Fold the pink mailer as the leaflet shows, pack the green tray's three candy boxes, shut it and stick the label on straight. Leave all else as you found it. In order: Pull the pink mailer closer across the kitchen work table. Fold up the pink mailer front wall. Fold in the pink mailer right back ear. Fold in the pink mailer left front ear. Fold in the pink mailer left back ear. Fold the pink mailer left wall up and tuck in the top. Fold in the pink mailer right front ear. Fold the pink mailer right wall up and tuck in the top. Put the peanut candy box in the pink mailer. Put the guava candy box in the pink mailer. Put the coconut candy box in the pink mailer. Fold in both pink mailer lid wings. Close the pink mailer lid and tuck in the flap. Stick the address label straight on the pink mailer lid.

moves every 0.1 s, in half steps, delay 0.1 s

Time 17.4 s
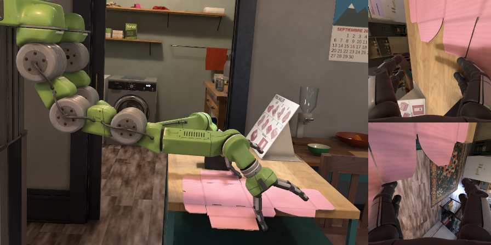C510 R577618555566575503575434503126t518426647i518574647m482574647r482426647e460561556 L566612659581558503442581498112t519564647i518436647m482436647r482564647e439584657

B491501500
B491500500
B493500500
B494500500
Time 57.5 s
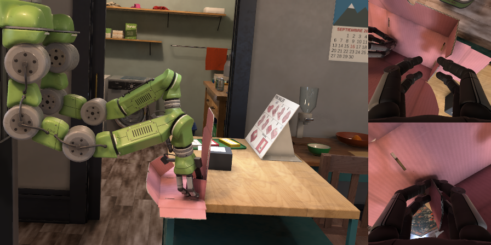C510 R511623591523596518538474589000t518497645i518509648m482508647r482496643e424580565 L496597639517596479465526590029t518522646i518478646m482477647r482523647e417571655

hold
hold
hold
L484502513496470498500t500505500i500495500m500495500r500504500
L462500526492438493500t500511500i500489500m500490500r500510500
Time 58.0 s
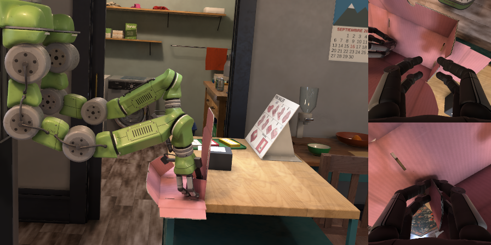C510 R511623591523596518538474589000t518497645i518509648m482508647r482496643e424580565 L496597639516596478465526590029t518522646i518478646m482478647r482523647e417570656

L448500532491426492500t500515500i500485500m500485500r500515500
L450500533491426492500t500516500i500483500m500483500r500517500
L453504531491428492500t500517500i500482500m500482500r500518500
L454510529490430490500t500513500i500486500m500486500r500514500
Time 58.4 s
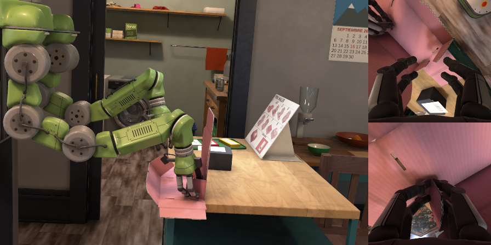C510 R511623591523596518538474589000t518497645i518509648m482508647r482496643e424580565 L485596645532593484429535562059t518538647i518463646m482463647r482537647e399575657

L457538527484436487500
L460564524481442482500
L462584523480448478500
L464590522480450475500
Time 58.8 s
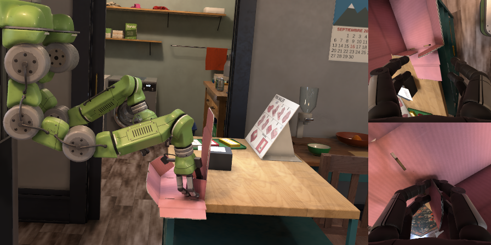C510 R511623591523596518538474589000t518497645i518509648m482508647r482496643e424580565 L475602651547588493414548518085t518550647i518450646m482450647r482550647e378582657

L464592522480450475500
L465590520480452475500
L471588518482460478500
L482584512486468483500
